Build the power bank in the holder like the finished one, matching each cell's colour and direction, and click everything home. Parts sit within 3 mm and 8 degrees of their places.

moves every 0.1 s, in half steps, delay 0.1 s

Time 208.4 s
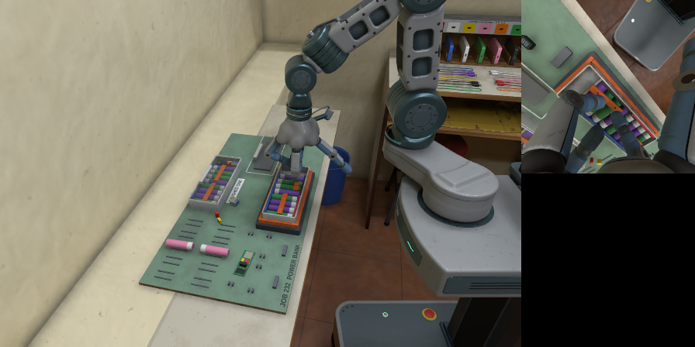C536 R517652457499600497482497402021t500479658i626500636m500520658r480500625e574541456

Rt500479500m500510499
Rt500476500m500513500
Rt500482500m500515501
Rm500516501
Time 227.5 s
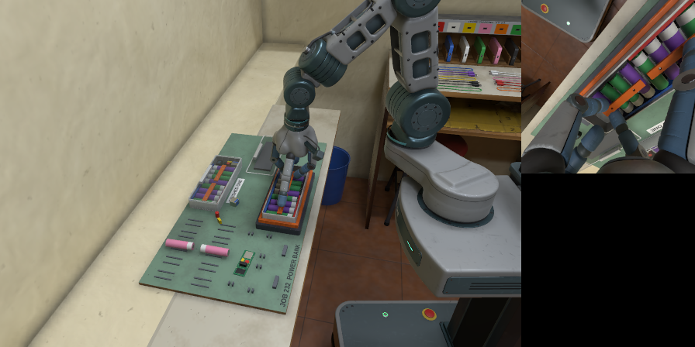C536 R515656463497599514404493528007t500489657i626500636m500515658r480500625e569542454

Rt500499502m500490499
Rm500486496
Rt500501500m500485493
Rt500502499m500486492
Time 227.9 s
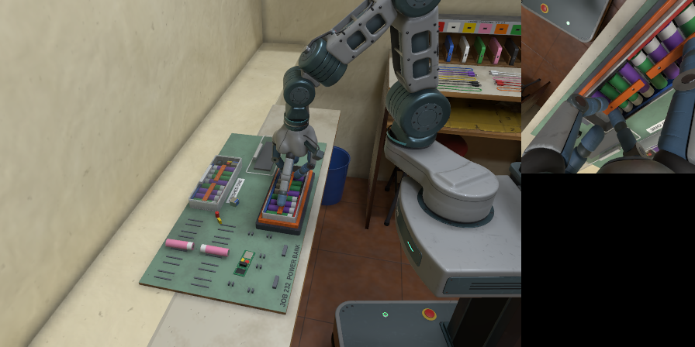C536 R515656463497599514404493528007t500487659i626500636m500513661r480500625e569542454

Rt500504497m500492495
Rt500506496m500496496
Rt500507495m500498497
Rt500508495m500498497
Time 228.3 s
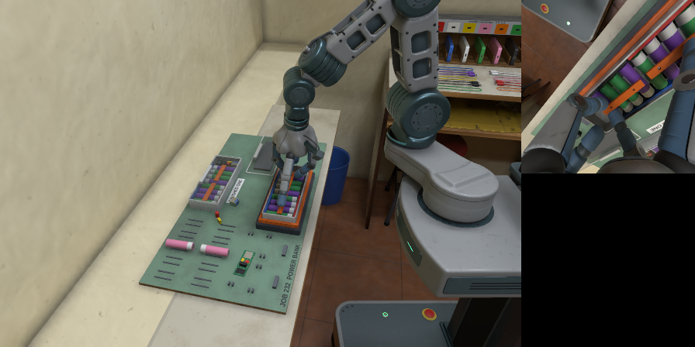C536 R515656463497599514404493528008t500487658i626500636m500514659r480500625e569542454

Rt500508496m500496496
Rm500492494
Rt500500498m500502497
Rt500495498m500504498
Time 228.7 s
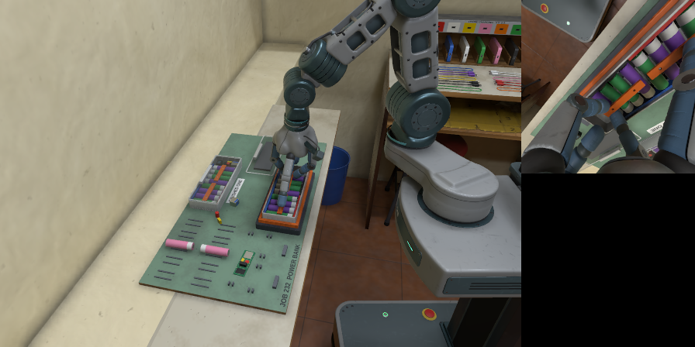C536 R515656463497599514404493528008t500490656i626500636m500517658r480500625e569542454

Rt500490498m500504498
Rt500488499m500502499
Rt500495502m500499501
Rt500501503m500498501
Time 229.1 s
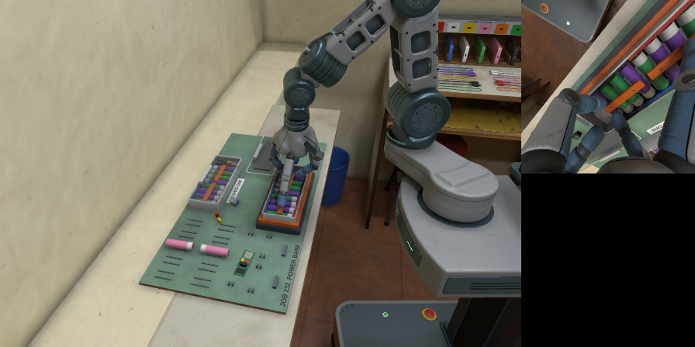C536 R515656463497599514404493528022t500480654i626500636m500521656r480500625e569542454

Rt500503503
Rt500502502m500498501
Rt500502502
Rt500501502
